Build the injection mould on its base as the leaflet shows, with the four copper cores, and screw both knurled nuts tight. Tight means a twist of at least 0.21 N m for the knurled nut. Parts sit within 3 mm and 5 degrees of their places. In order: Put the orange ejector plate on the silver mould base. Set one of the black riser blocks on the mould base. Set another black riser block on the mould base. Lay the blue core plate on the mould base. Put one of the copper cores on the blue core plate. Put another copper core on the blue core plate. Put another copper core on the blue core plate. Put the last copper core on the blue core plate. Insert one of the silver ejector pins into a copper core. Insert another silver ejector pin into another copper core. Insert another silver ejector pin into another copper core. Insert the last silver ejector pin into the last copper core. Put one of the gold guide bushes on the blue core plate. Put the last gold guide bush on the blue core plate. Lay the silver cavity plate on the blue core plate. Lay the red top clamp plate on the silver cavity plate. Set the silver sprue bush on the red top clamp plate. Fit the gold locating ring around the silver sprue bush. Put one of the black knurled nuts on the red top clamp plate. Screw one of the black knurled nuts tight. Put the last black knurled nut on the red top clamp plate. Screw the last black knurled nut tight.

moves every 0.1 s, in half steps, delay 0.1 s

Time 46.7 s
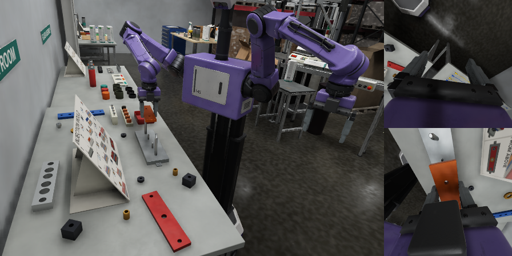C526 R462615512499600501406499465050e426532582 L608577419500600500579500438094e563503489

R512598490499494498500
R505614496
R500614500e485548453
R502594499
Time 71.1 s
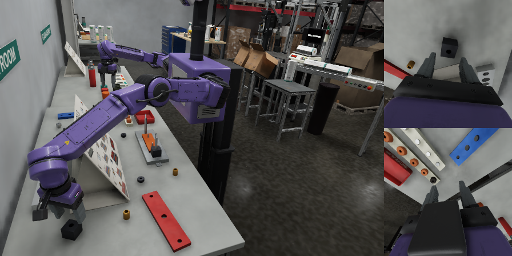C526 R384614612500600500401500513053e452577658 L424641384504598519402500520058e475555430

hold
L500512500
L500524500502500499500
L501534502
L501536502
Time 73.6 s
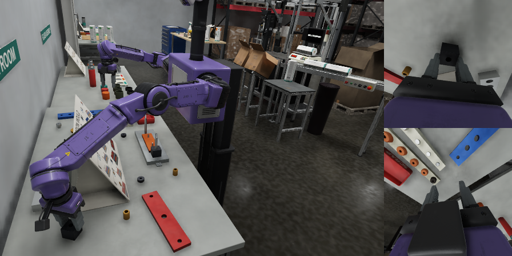C526 R384614612500600500401500513053e452577658 L424648384504598520402500520040e475562429

L500420500
L501390502500502500500
L501364502500506500500e511420514
L503350503500510500500
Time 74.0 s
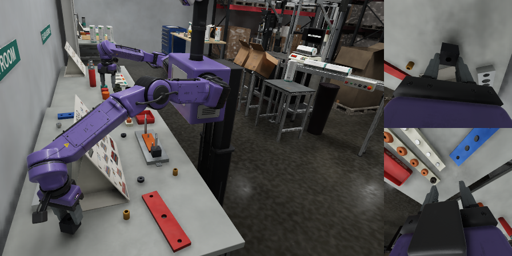C526 R384614612500600500401500513053e452577658 L424637384504598520402500520040e476552430

L501342504500512500500
L502340509502514499500
L502340512502514499500
L501340514502516499500
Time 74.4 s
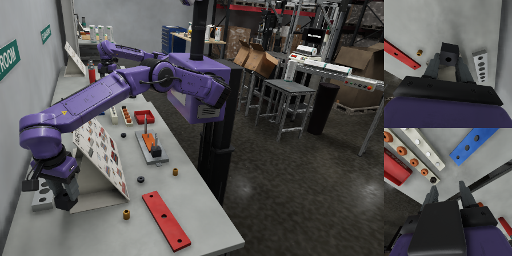C526 R384614612500600500401500513053e452577658 L424617384505598519403500525040e478543432

L501340520500518500500
L500344528500518500500
L499356540500518500500
L500376550500518500500
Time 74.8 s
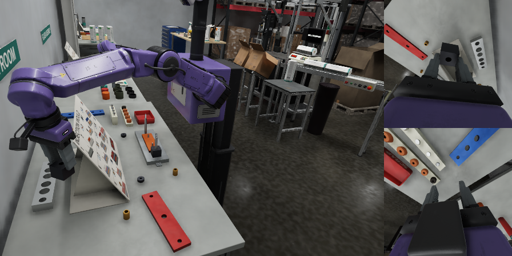C526 R384614612500600500401500513053e452577658 L424590388507598519406500534040e482533435

L498410564500516500500e508448540
L495442579502516499500e512442555
L495470603502516499500
L494484627502518499500
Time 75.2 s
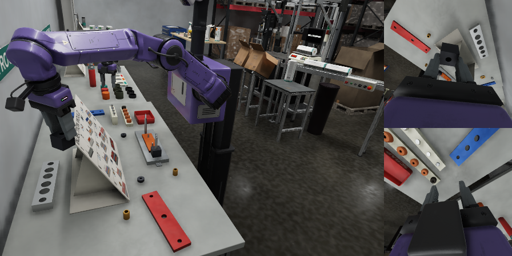C526 R384614612500600500401500513053e452577658 L423577395508598518409500541040e483527439

L496492643500520500500
L500496653500522500500
L502498656500524500500e528438596
L505498660500524500500
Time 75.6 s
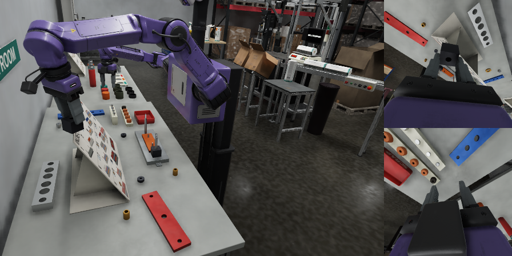C526 R384614612500600500401500513053e452577658 L422575418510598517414500551040e488513456

L506500658502524499500
L509500659502526499500
L515500659502526499500e532468585
L519498658500526500500e535472586
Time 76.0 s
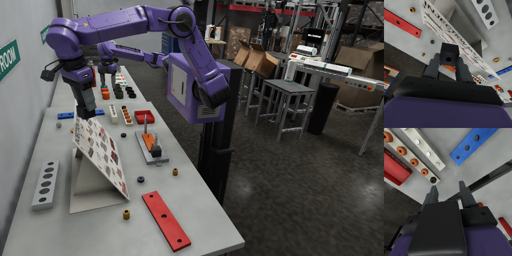C526 R384614612500600500401500513053e452577658 L423575442512598516421500562040e493506469

L522498658500524500500e540476571
L526498657502524499500e544478550
L531500656502524499500e548478523
L535500655502524499500e547480500
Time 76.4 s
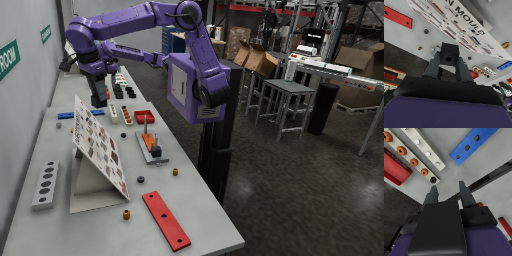C526 R384614612500600500401500513053e452577658 L426575466514598514430500571040e499503479

L539498654502524499500e542484481
L544496653503524500500e534488469
L548496652503522500500e523492462
L551496653501522502500e511498463
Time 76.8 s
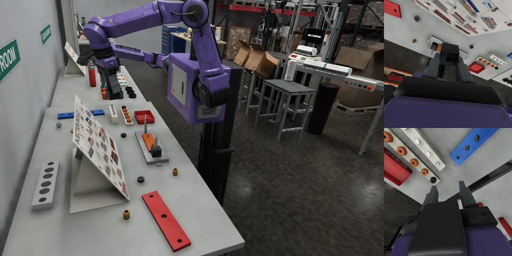C526 R384614612500600500401500513053e452577658 L431576486517598512438501579040e504501477

L554496650501520502500e498502463
L557496650501520502500e484508469
L558494649503520500500e473512473
L560498645503518500500e461518481
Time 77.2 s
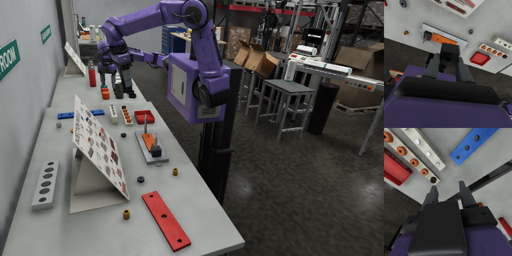C526 R384614612500600500401500513053e452577658 L440576512517598509449501586040e504501472

L556508633503516500500e451522488
L550524617503514500500e442526493
L539556595503512500500e438530500
L532588573503512500500
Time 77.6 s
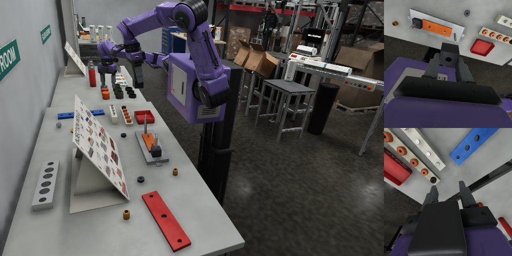C526 R384614612500600500401500513053e452577658 L448577530518598508455501590040e499503471

L521618550503510500500
L514636533503510500500
L508634516
L504622507
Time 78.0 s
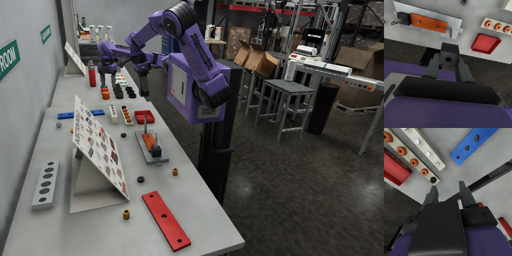C526 R384614612500600500401500513053e452577658 L452595539519598507461501592040e487509475

L501596502
L500570500
L500546500
L500530500500500500500
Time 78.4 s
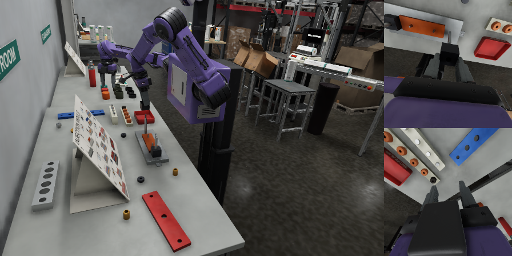C526 R384614612500600500401500513053e452577658 L452610540519598507463500593040e482513477

L500518500
L499512498
hold
L500504500
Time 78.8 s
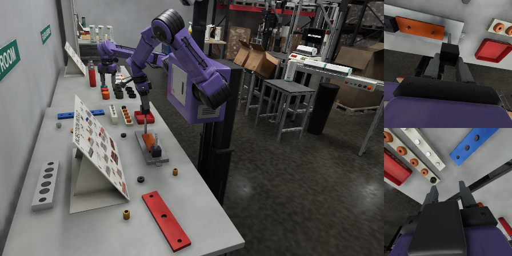C526 R384614612500600500401500513053e452577658 L452614540519598507462500593040e481514478

hold
hold
hold
L504504502
L505508503502502499500
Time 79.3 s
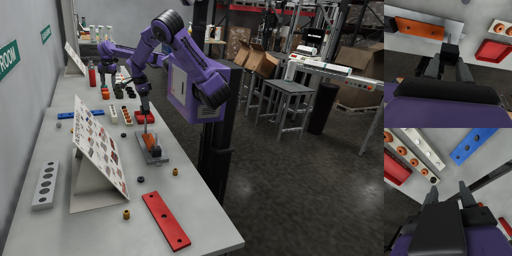C526 R384614612500600500401500513053e452577658 L452614540519598507462500593040e481514478

L505518503
L504524502
L502528499
L502530499
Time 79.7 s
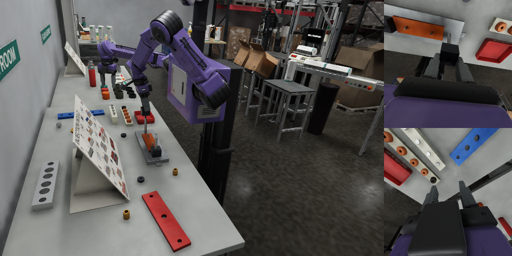C526 R384614612500600500401500513053e452577658 L453617540520598508463500593040e479515478

L500528497
L502530499
L500536500
L500546500
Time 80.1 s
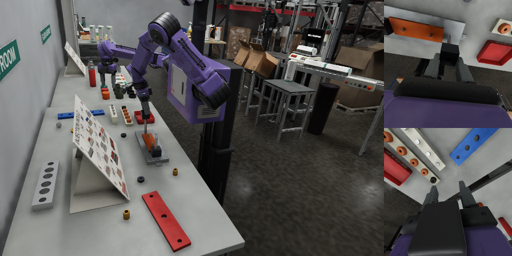C526 R384614612500600500401500513053e452577658 L453622540520598508463500593040e478517480

L500554500
L499560498
L499562498e470536507
L499562498e463542499
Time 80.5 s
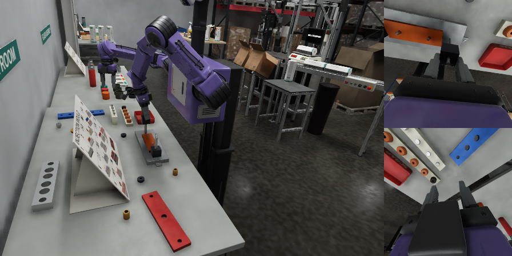C526 R384614612500600500401500513053e452577658 L453630540520598508463500593040e474521482

L499560498e462546492
L499556498e468542496
L499546498e475536498
L499534498e482528497
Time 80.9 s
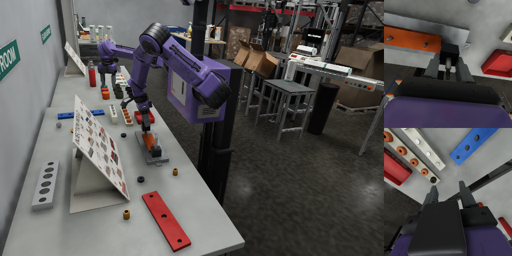C526 R384614612500600500401500513053e452577658 L453639540520598508463500593040e469528482

L499524498e485522494
L499516498e488518492
L499510498e492512494
Le495508494
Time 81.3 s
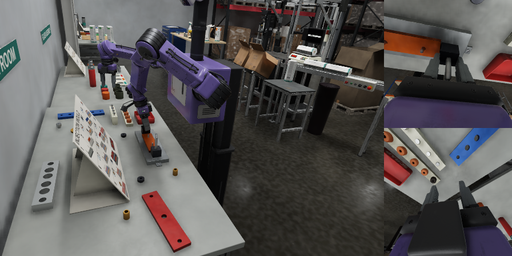C526 R384614612500600500401500513053e452577658 L453643540520598508463500593040e466531481

hold
hold
hold
hold
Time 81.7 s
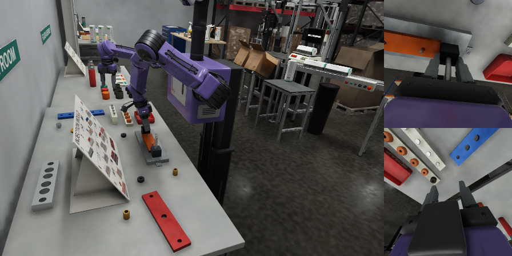C526 R384614612500600500401500513053e452577658 L453643540519598508463500593040e466531480

L499500498
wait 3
R485506492500506500523 L499500498500500500514
R468512483500512500500 L499498498
R446524472500524500500 L500484500
R431530464500536500500 L500462500
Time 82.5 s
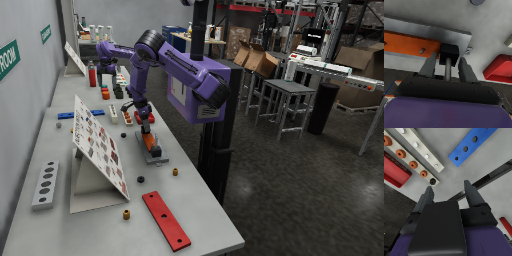C526 R381615610501600500402501518076e449572657 L453643540519598508463500593054e466531480

R424534462501544502500 L502430499500498500500
R424536462500550503500 L502404496500496500500
R428536463500552503500 L503388487500492503500
R432536465500552503500 L504386473500490503500
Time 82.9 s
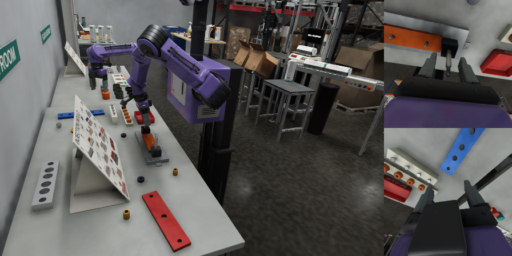C526 R370621605501600500409501541076e439557650 L453631540519598508462500592054e471525476

R436536467500552503500 L509394454498486501500
R439538467500552503500 L509404435498484501500
R439540467500552503500 L512418415498482501500
R441544466498552501500 L514432395497478503500
